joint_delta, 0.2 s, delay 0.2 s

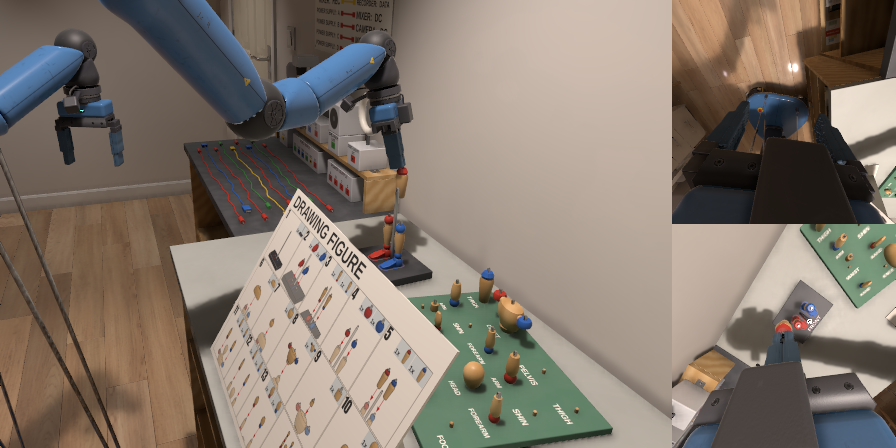R joints 40 36 74 -15 -103 65, 483 -628 1004, -9 -25 -96, -94 34 0, 4. L joints -25 23 93 0 -115 25, 513 13 980, 0 0 -100, 0 -100 0, 94. Torso joints 760. Base. Camera -553 -503 1325, 91 0 -41, 1 -100 3

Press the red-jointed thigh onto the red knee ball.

R496448560500491502496 L501501498501501500500 B500500500
